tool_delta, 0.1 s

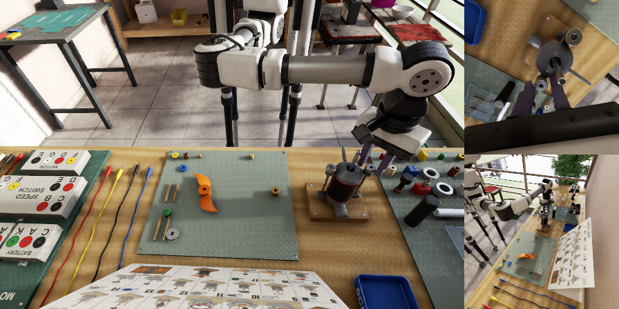R 281 423 336, 2 100 -1, -65 2 76, 28. Base. Camera 582, -4 74 67, 100 6 0

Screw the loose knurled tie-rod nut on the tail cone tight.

R500500500500500500482 B500500500
